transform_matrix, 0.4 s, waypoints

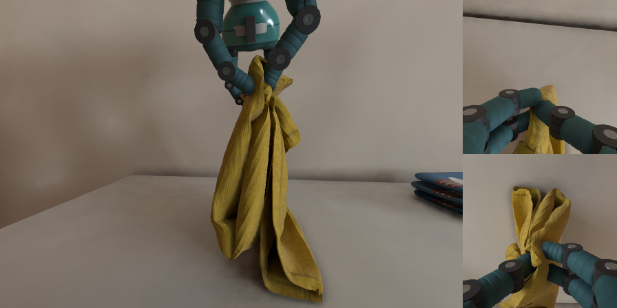R 378 4 1023, 25 -7 -97, 1 100 -7, 3, tips 0 -11 145, 12 8 145, -12 10 146. L 562 4 1027, 50 -6 -86, -1 -100 7, 0, tips 0 4 142, 12 -7 145, -12 -8 145. Base. Head 6 9. Camera 189 9 977, 98 10 -15, 10 -100 0
right matrix: -0.967 0.014 0.253 0.378 -0.004 0.997 -0.071 0.004 -0.253 -0.069 -0.965 1.023; gripper: 0.003; thumb: 0.000 -0.011 0.145; index: 0.012 0.008 0.145; middle: -0.012 0.010 0.146
left matrix: 0.866 -0.005 0.500 0.562 0.029 -0.998 -0.060 0.004 0.499 0.067 -0.864 1.027; gripper: 0.000; thumb: 0.000 0.004 0.142; index: 0.012 -0.007 0.145; middle: -0.012 -0.008 0.145
base: 0.000 0.000 0.000
head: 0.098 0.149

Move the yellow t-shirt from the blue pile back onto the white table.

right matrix: -0.968 0.014 0.251 0.379 -0.077 0.933 -0.352 0.111 -0.239 -0.360 -0.902 0.908; gripper: 0.000; thumb: 0.000 0.002 0.139; index: 0.012 0.000 0.142; middle: -0.012 0.000 0.142
left matrix: 0.867 -0.005 0.498 0.564 0.172 -0.936 -0.309 0.110 0.467 0.353 -0.811 0.910; gripper: 0.001; thumb: 0.000 -0.004 0.138; index: 0.012 0.001 0.142; middle: -0.012 0.001 0.142
